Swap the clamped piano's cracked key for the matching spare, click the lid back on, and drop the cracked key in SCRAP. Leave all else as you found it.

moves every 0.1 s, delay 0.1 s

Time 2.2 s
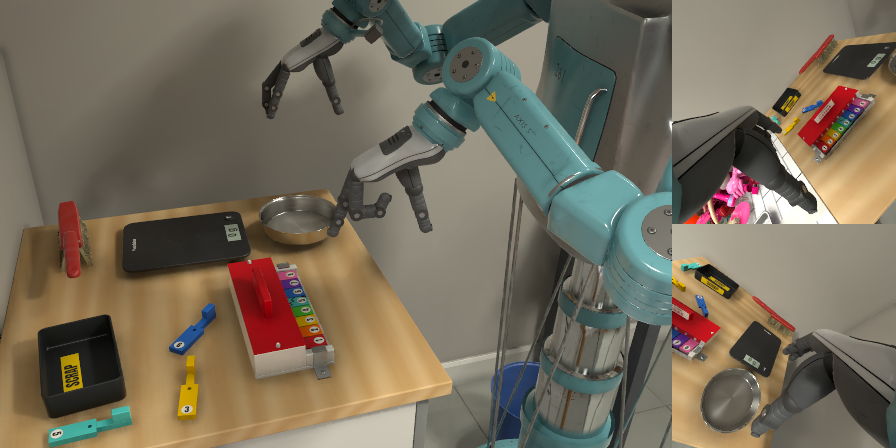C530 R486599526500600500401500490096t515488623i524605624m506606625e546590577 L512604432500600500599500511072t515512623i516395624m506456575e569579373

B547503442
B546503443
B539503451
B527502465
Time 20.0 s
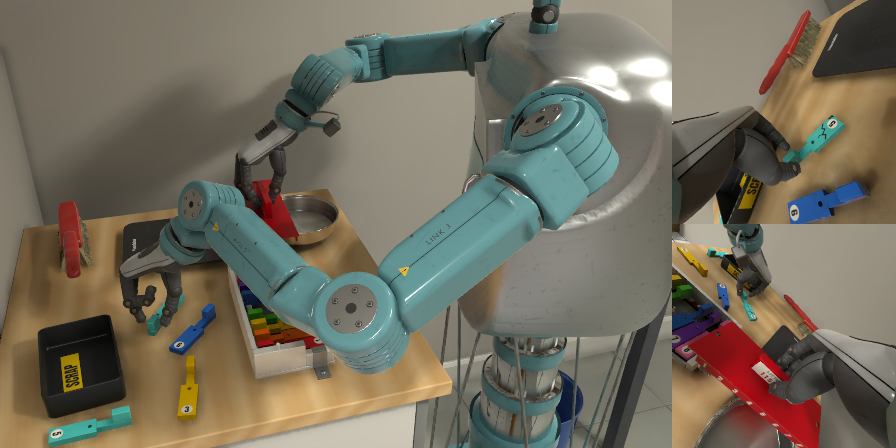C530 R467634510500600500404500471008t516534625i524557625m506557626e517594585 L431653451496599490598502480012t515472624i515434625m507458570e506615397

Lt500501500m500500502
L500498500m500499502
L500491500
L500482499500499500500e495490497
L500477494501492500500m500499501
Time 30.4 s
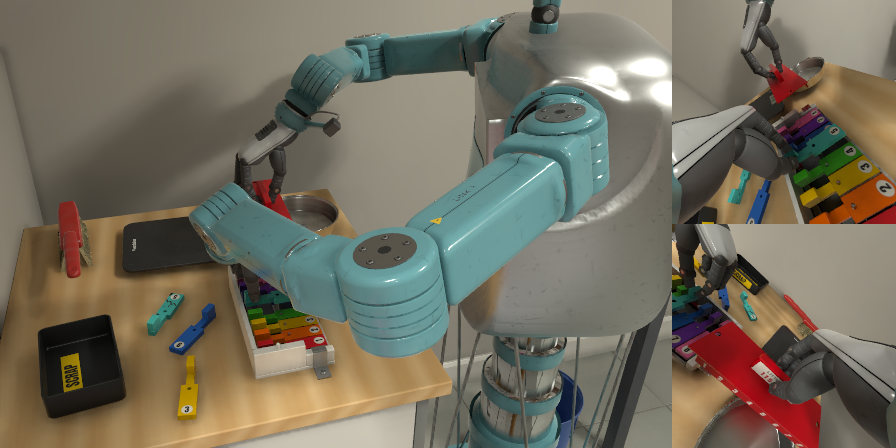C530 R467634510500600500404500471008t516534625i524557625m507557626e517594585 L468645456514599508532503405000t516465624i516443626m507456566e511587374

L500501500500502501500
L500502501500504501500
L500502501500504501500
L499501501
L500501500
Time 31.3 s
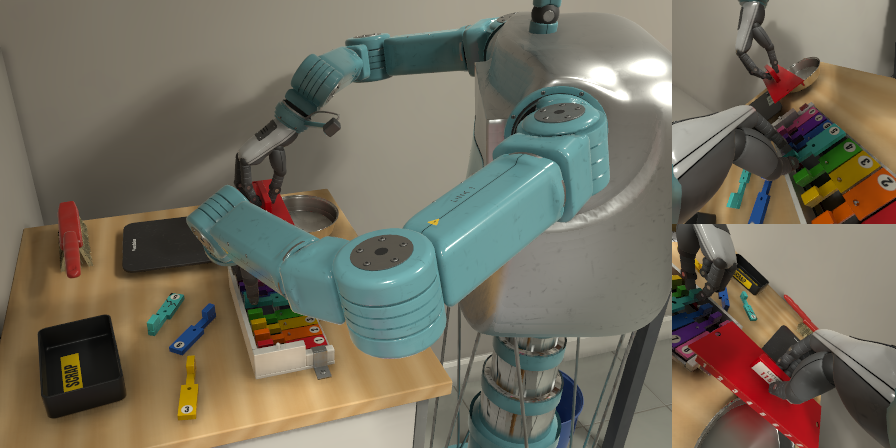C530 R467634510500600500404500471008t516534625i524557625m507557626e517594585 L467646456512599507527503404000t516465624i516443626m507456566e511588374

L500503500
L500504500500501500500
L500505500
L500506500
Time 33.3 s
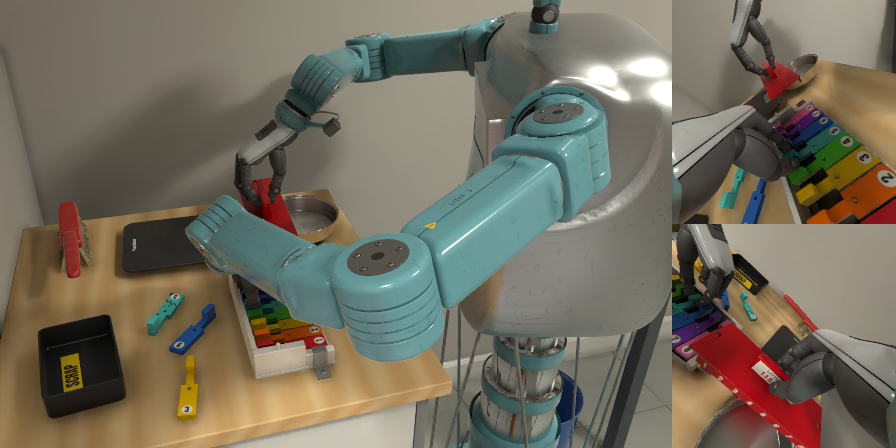C530 R467634510500600500404500471008t516534625i523558626m507557626e517594585 L467649456513599507527503404003t516466624i516440625m507456566e510590375

Lt500505500
L500498500i499496501
L500493500t500506501
L500487500i499496501
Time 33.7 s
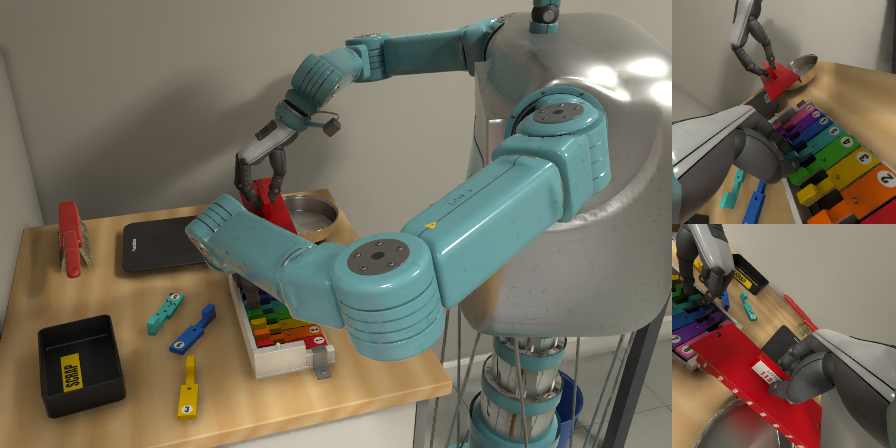C530 R467634510500600500404500471008t516534625i523558626m507557626e517594585 L467649456513599507526503404006t516468623i516439625m507456566e510590375

Rt499506498i500497499 L500483500
L500483500t500499500i500499500m500500501
L500487500t499497500i500501500m500500504
L500493500m500500505
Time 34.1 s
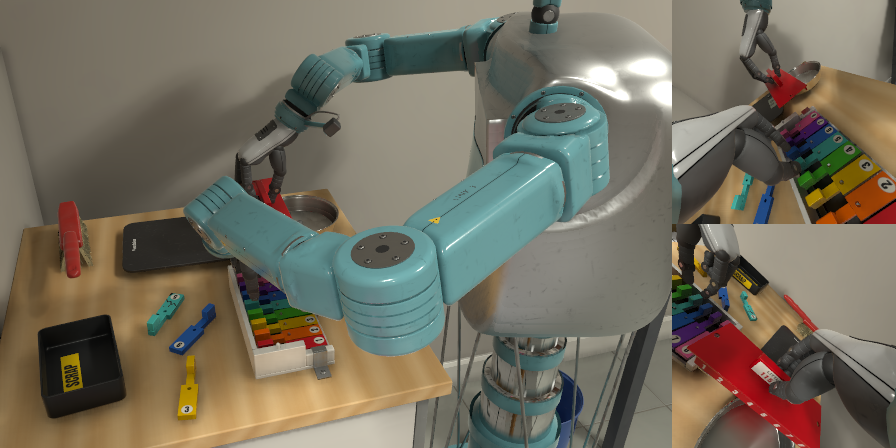C530 R467634510500600500404500471008t515534625i524558626m507557626e517594585 L467643456513599507527503404011t516472624i515436626m507456566e510587374

Lm500500505
Lm499500504
L500500500
Lm500500502
hold
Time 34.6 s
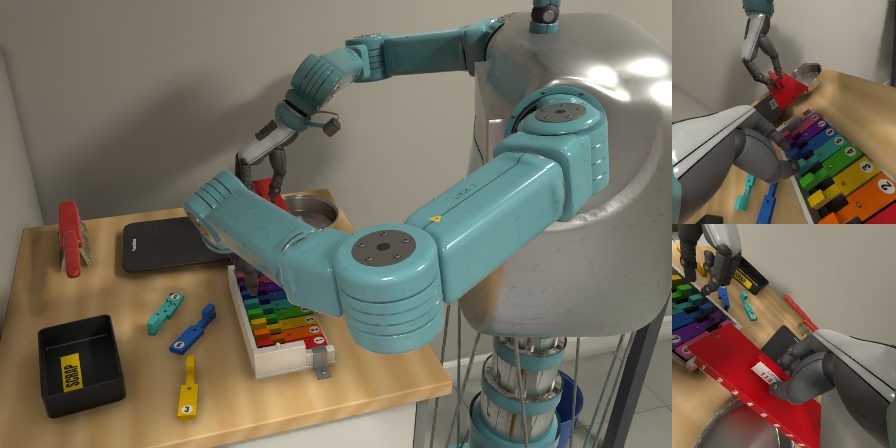C530 R467634510500600500404500471008t515534625i524558626m507557626e517594585 L467641456513599507527503404008t515469624i515437626m506457573e510587374

hold
R501499490 L506498491499500502500t500501501i500499500
R501499479 L512496481498499504500
R503497465500500501500 L519494469498499506500t500501500
R504497456 L525493460497500508500
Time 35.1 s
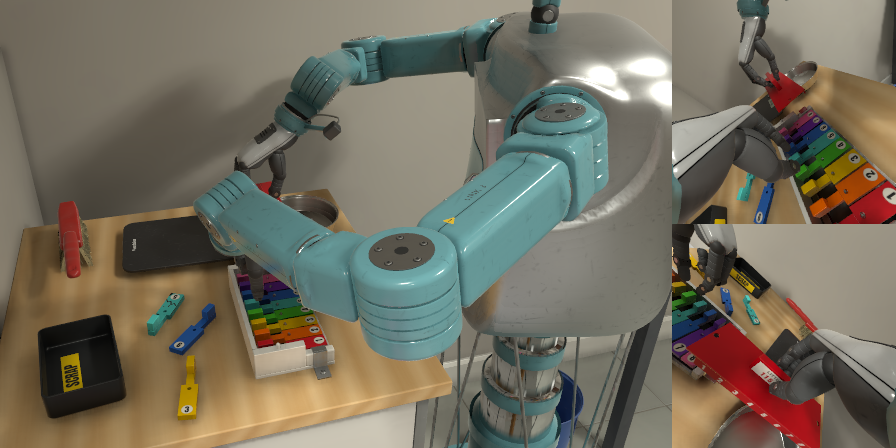C530 R468634504500600500404500471008t515534625i524558626m507557626e515594582 L471640450509599505527503404009t515470625i515436626m507457574e514586371

R504497450500500502500e482498456 L528492455497500509500
R504496447e484496453 L529491454497500509500
R504495447500500502500e487496450 L530491454496500508500
R505496447e491496449 L530491454496499508500
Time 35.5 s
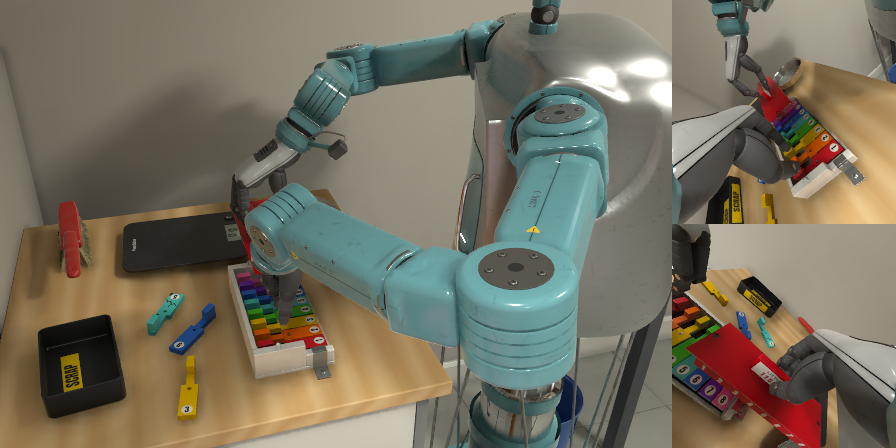C530 R469632482498600500404498471008t515534625i524558626m507557626e508594564 L482636431496600501527502404009t515470624i515436626m507457574e534581357

R505497447500500501500e494489450 L527492458497499507500
R504497449500499502500e497484452 L523493464497500507500
R503504456e501492458 L516496474497500505500
R503512466500500501500e504502467 L510498485e522499499
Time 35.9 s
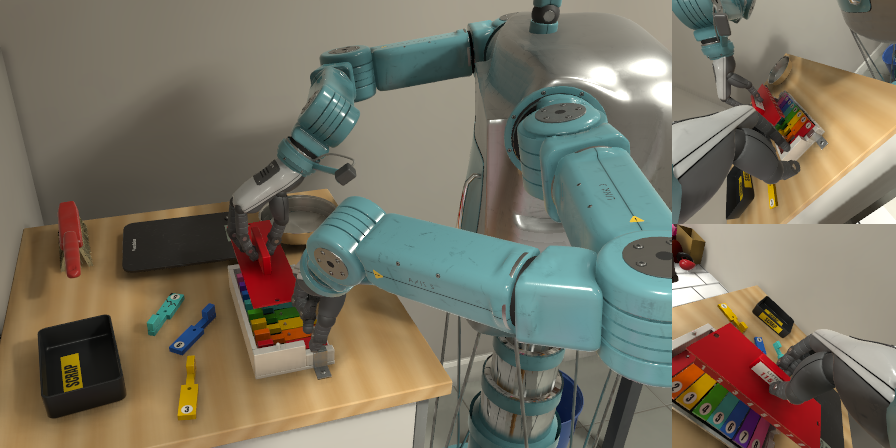C530 R471631460496600501404496471008t515534625i524558626m507557626e505589543 L492633414484599496528501404009t515470624i515436626m507457574e559575351

R502516481e504508481 L504499493
R500514493e502507494 L501499498500500500500
R500509499t501507498m499496498
R500503501
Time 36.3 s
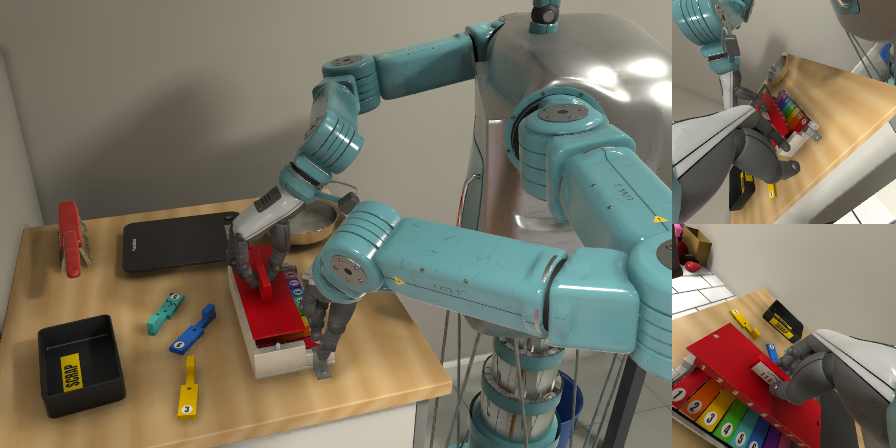C530 R471637453495600501404496471008t515534625i524558626m507557626e506591533 L494632411483598495528500404009t515470624i515436626m507457574e565575351

hold
hold
hold
R500502500499500501500
R500504500499499501500
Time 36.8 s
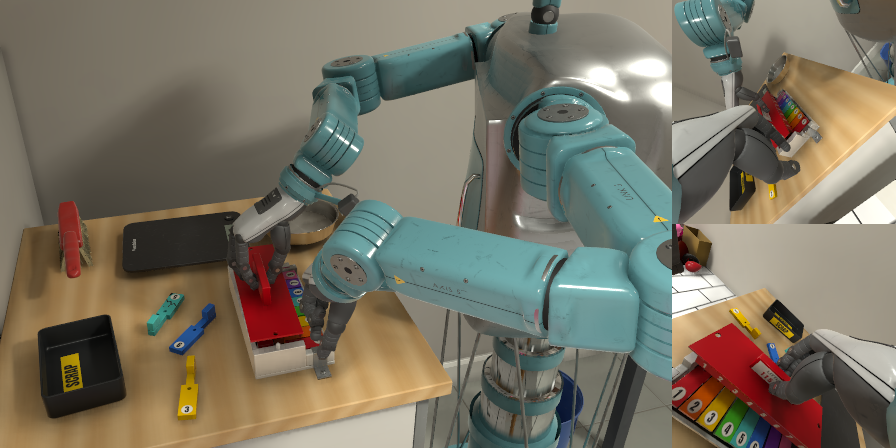C530 R471637453495600501404496471008t516534625i524558626m506557626e506591534 L494632411483598495528500404009t515470624i515436626m507457574e565575351

R500506501
R500506501
R500507500
R500507500
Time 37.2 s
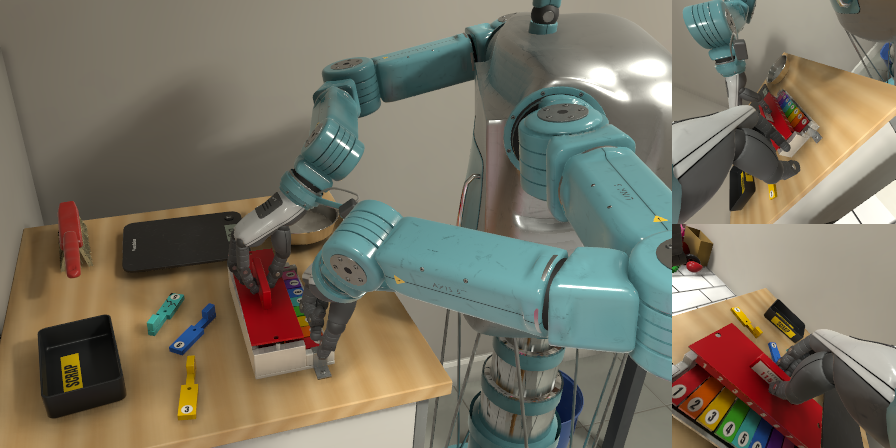C530 R471640454494600500405495470008t516534625i524558626m506557626e506593534 L494632411483598495528500404009t515470624i515436626m507457574e565575351

R500507500
R500506500
R500505500
hold
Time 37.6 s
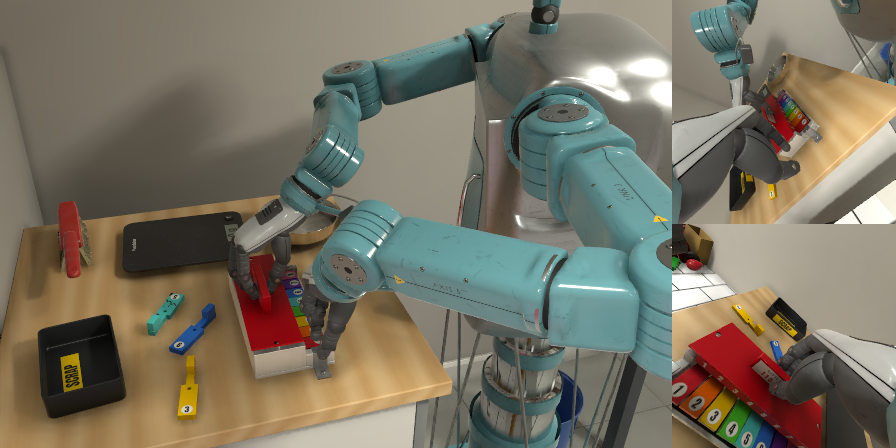C530 R471642453494600500405494470008t516534624i524558626m506557625e507594534 L494632411483598495528500404009t515470624i515436626m507457574e565575351

L499501500
hold
hold
hold
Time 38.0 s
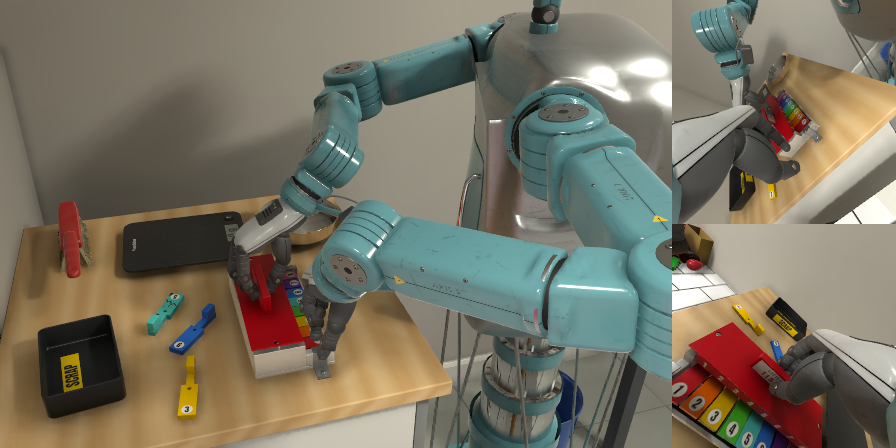C530 R471642453494600500405494470008t515534624i524558626m506557625e507594534 L494633411483598495528500404009t515470624i515436626m507457574e565575351

R500499500
R500494500
R501492500500499500500
R501491500500498500500
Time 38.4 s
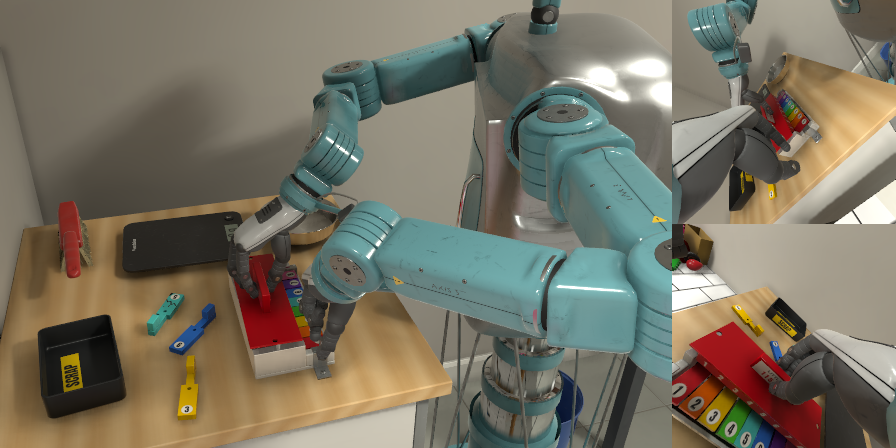C530 R471641453494600500405495470008t516534624i524558626m506557625e507594534 L494633411483598495528500404009t515470624i515436626m507457574e565575351

hold
hold
hold
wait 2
R500497499501499500500
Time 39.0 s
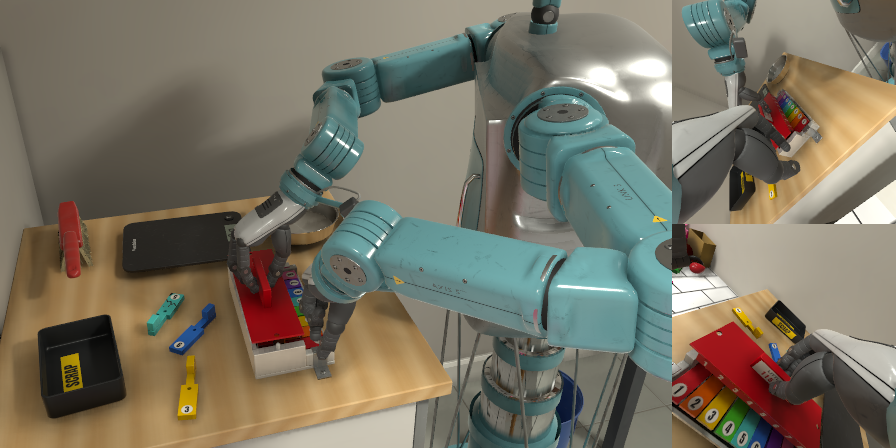C530 R471639453494600500405495469008t516534624i524558626m506557625e506593535 L494633411483598495528500404009t515470624i515436626m507457574e565575351

R499495499501498499500t499506498m500497499
hold
hold
hold
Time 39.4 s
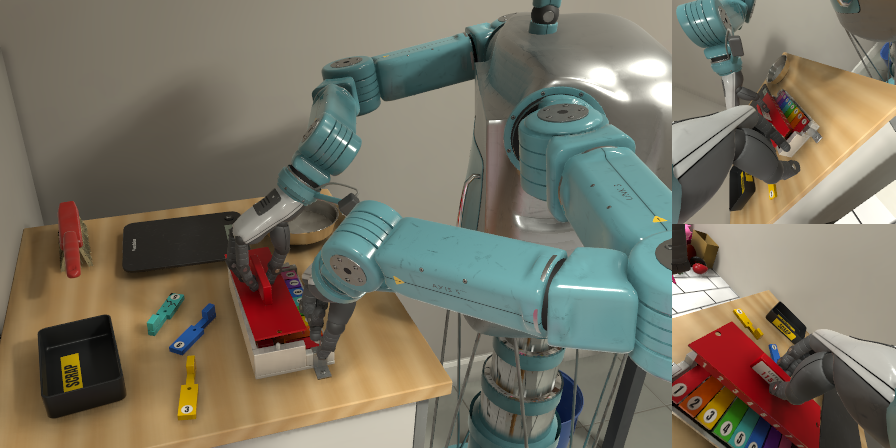C530 R471638453495600501406496467008t515534624i524558626m506557626e506592534 L494633411483598495528500404009t515470624i515436626m507457574e565575351

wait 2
R501500500501501501500
R501501500502503502500
hold
R500502500
